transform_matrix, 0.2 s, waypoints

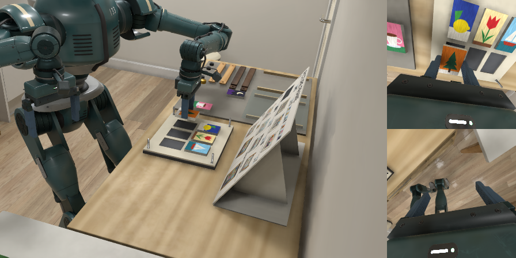R 327 -303 975, 0 -1 -100, 0 -100 1, 110. L 379 152 867, -1 0 -100, 39 -92 0, 49. Base. Camera 1136 -782 1504, -53 68 -51, 76 64 7
right matrix: 1.000 0.000 0.001 0.327 0.000 -1.000 -0.010 -0.303 0.001 0.010 -1.000 0.975; gripper: 0.110
left matrix: 0.922 0.386 -0.006 0.379 0.386 -0.922 -0.002 0.152 -0.007 0.000 -1.000 0.867; gripper: 0.049
base: 0.000 0.000 0.000

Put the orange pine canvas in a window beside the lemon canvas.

right matrix: 1.000 -0.001 0.000 0.327 -0.001 -1.000 0.000 -0.302 0.000 0.000 -1.000 0.975
left matrix: 0.922 0.387 -0.004 0.379 0.387 -0.922 -0.007 0.147 -0.006 0.005 -1.000 0.848; gripper: 0.039
